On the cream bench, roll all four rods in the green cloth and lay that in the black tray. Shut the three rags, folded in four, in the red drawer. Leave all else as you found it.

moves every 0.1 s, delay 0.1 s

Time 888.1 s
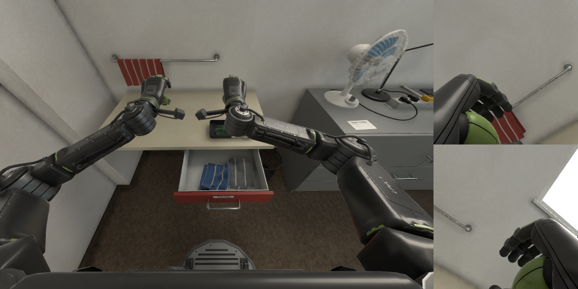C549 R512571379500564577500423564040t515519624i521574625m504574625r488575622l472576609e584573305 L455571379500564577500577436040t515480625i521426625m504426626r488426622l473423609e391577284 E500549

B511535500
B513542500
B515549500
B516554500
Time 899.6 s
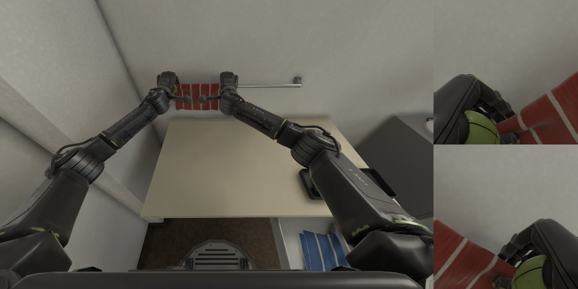C549 R510582415501564577501423564016t515532625i521563627m504564627r487561621l472555609e567572310 L455582415501564577499577436015t515470625i521440627m503439627r487441622l472448609e411578299 E500549

Rt501510497i500489497m500493497l500499500 L501497497
R500499495 L501497496t502479494
R501498495
R500498495 L501496495m501509496
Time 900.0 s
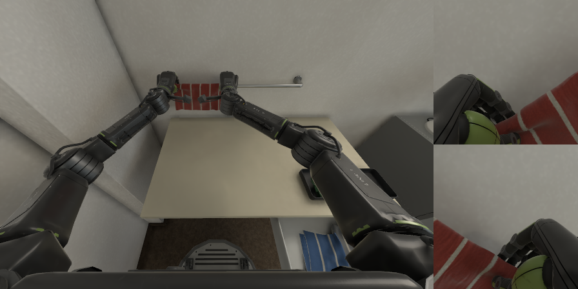C549 R510582414501564577501423564016t515532625i522563627m503564627r487561621l472554609e567572309 L455582415501564577499577436015t515470625i521440627m503439627r487441622l472448609e411578298 E500549

R500498495
R501498495t501511497 L501496495i499514495l500501500
R501499495t501511497i499488496m501493497 L501495495
R501501497500500500500t501511497i499489496m501494498
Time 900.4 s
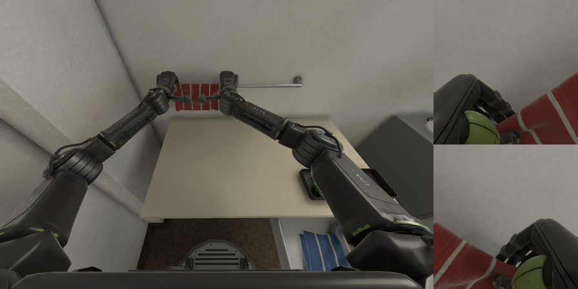C549 R510580413501564577501423564011t515535624i522561627m504561626r488560621l472554609e568572309 L455582414501564577499577436016t515469625i521439627m504439628r487441622l472448609e410578298 E500549

R502502499t501508497 L501497497
R501502500t501508497i499493498m500497499 Lt501483494
R501502500t501509497m500497499 L501502502t500492497i499508497m500502499
L501502501499500501500t501491497i499509497m500502500
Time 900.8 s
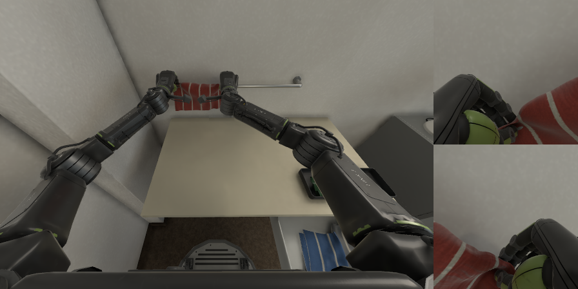C549 R510580414501564577501423564002t515540622i521556625m504558625r488560621l472554609e568572311 L455580414501564577499577436001t516461624i521444626m504446624r487443621l472449609e410578299 E500549

R501501499t502509497i499493498m500496499 Lt501490496
L500501500t501489496i500510497m500503499
R502501499i500492497
R502500498t502509497i500492497l500499500 L501501500
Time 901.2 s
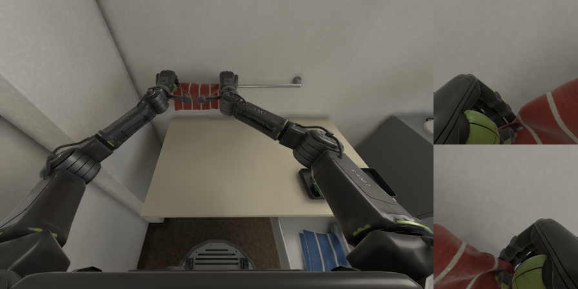C549 R510580413501564577501423564001t514540623i521555625m504558625r488560621l472554609e568572310 L455580413501564577499577436001t515461623i521444626m504446625r487443621l472449609e409578299 E500549

L501500499t501489496
R501500498
L500500499
R501499498m500496498
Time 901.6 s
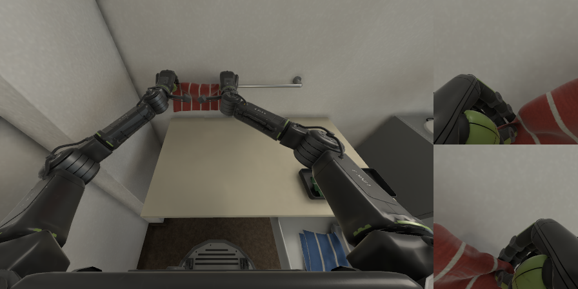C549 R510580412501564577501423564001t514540623i521555625m504558625r488560621l472553609e569572310 L455580413501564576499576436000t516460623i522445626m504446624r487443621l472449609e409577298 E500549

R501499497 L500499498
hold
R501498498t502510497 L501498499
R501498498 L501497498
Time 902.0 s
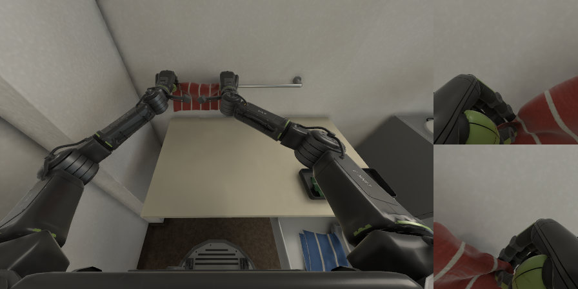C549 R510580412501564577501423564001t514540623i521555625m504557625r488560621l472553609e569572309 L455580412501565576499576435000t516460623i522445626m504446625r487443621l472449609e409578298 E500549

R501498497
R501498497m500496499 L501497498
R501497497i499492497 L501497497
Re501495501 L501497497
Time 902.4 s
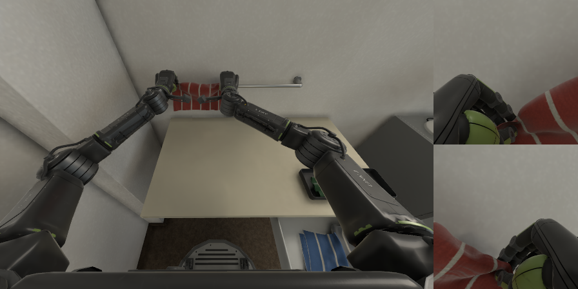C549 R510579411501564577501423564000t514541623i521555625m504557625r488560621l472553609e570572309 L455580412501565576499576435000t515460623i522446626m504446625r487443621l472449609e408577297 E500549

R501497498 L501497498
R501497498t502510496l500499500 L501497498
L501497497
R501497498
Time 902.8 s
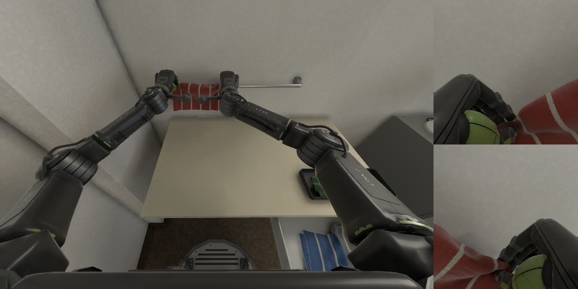C549 R510579410501564577501423564000t514541623i521555625m504557625r488560621l472552609e571571309 L455579411501565576499576435000t515460623i522446626m504446625r487443621l472449609e408577297 E500549

hold
hold
R501499498
hold
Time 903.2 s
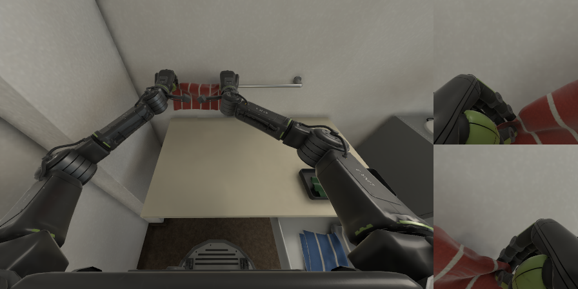C549 R510579410501564577501423564000t514541623i521555625m504557625r488560621l472552609e571571309 L455579411501565576499576435000t515460623i522446626m504446625r487443621l472449609e408577297 E500549

hold
hold
hold
hold
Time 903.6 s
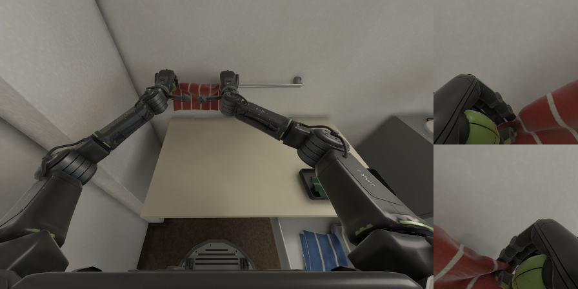C549 R510579410501564577501423564000t514541623i521555625m504557625r488560621l472552609e571571309 L455579411501565576499576435000t515460623i522446626m504446625r487443621l472449609e408577297 E500549

hold
hold
hold
hold
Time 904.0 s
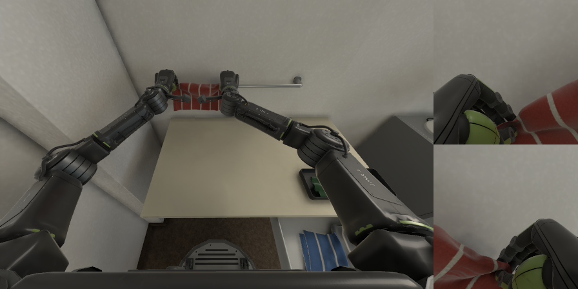C549 R510579410501564577501423564000t514541623i521555625m504557625r488560621l472552609e571571309 L455579411501565576499576435000t515460623i522446626m504446625r487443621l472449609e408577297 E500549

hold
hold
hold
hold
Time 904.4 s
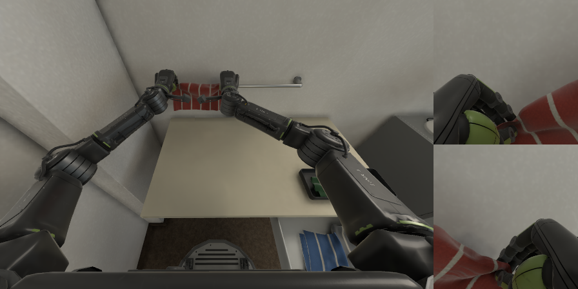C549 R510579410501564577501423564000t514541623i521555625m504557625r488560621l472552609e571571309 L455579411501565576499576435000t515460623i522446626m504446625r487443621l472449609e408577297 E500549

hold
R500496497 L501496497
R500494495t503517493i499488496m501494498r500499500 L500493495t502482493i498512495m501505498r501501500
R501490493500500499500t504523490i499485494m501492497r500498499 L500490493501499500500t503476489i498515493m501506497r501502499
R501488491t504523489 L500487491m501507497
